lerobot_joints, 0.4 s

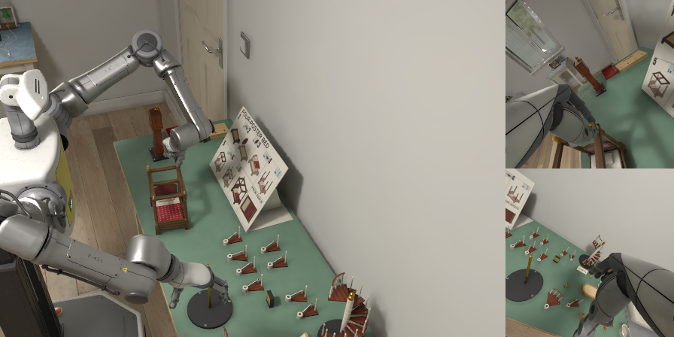R joints 15 141 -47 123 -34 13 159, 438 -476 311, 0 0 -100, 100 0 0, 104, tips 9 -10 133, 25 112 135, 7 113 135, -11 113 131. L joints 108 47 -116 106 -77 94 -6, 481 219 192, -2 6 -100, 27 -96 -6, 0, tips 17 -41 134, 20 -63 135, 7 -48 68, -11 -47 61. Torso joints 691. Base. Camera 346 -1270 1376, 21 75 -63, 97 -25 3
{"right_j1.pos": 14.5, "right_j2.pos": 140.8, "right_j3.pos": -46.9, "right_j4.pos": 122.9, "right_j5.pos": -34.5, "right_j6.pos": 13.3, "right_j7.pos": 159.4, "right_grip.pos": 100, "right_thumb_x.pos": 8.8, "right_thumb_y.pos": -10.0, "right_thumb_z.pos": 133.1, "right_index_x.pos": 24.9, "right_index_y.pos": 112.2, "right_index_z.pos": 134.9, "right_middle_x.pos": 6.5, "right_middle_y.pos": 112.7, "right_middle_z.pos": 135.3, "right_ring_x.pos": -11.4, "right_ring_y.pos": 113.1, "right_ring_z.pos": 131.3, "left_j1.pos": 107.8, "left_j2.pos": 46.8, "left_j3.pos": -116.3, "left_j4.pos": 106.0, "left_j5.pos": -76.6, "left_j6.pos": 93.8, "left_j7.pos": -5.8, "left_grip.pos": 0, "left_thumb_x.pos": 17.1, "left_thumb_y.pos": -41.3, "left_thumb_z.pos": 133.7, "left_index_x.pos": 19.6, "left_index_y.pos": -62.8, "left_index_z.pos": 135.5, "left_middle_x.pos": 7.2, "left_middle_y.pos": -48.4, "left_middle_z.pos": 67.9, "left_ring_x.pos": -10.7, "left_ring_y.pos": -46.5, "left_ring_z.pos": 60.7, "t1.pos": 690.9, "forward.pos": 0.0, "left.pos": 0.0, "turn_left.pos": 0.0}

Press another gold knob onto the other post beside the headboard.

{"right_j1.pos": 14.6, "right_j2.pos": 140.8, "right_j3.pos": -47.0, "right_j4.pos": 123.0, "right_j5.pos": -34.5, "right_j6.pos": 13.3, "right_j7.pos": 159.4, "right_grip.pos": 100, "right_thumb_x.pos": 8.8, "right_thumb_y.pos": -9.9, "right_thumb_z.pos": 133.1, "right_index_x.pos": 24.9, "right_index_y.pos": 112.2, "right_index_z.pos": 134.9, "right_middle_x.pos": 6.5, "right_middle_y.pos": 112.7, "right_middle_z.pos": 135.4, "right_ring_x.pos": -11.4, "right_ring_y.pos": 113.1, "right_ring_z.pos": 131.4, "left_j1.pos": 108.1, "left_j2.pos": 47.1, "left_j3.pos": -116.1, "left_j4.pos": 106.2, "left_j5.pos": -76.4, "left_j6.pos": 94.1, "left_j7.pos": -5.9, "left_grip.pos": 0, "left_thumb_x.pos": 18.0, "left_thumb_y.pos": -53.6, "left_thumb_z.pos": 129.3, "left_index_x.pos": 19.1, "left_index_y.pos": -49.8, "left_index_z.pos": 130.7, "left_middle_x.pos": 7.2, "left_middle_y.pos": -48.3, "left_middle_z.pos": 68.2, "left_ring_x.pos": -10.6, "left_ring_y.pos": -46.1, "left_ring_z.pos": 61.4, "t1.pos": 691.1, "forward.pos": -0.2, "left.pos": 0.1, "turn_left.pos": 0.0}
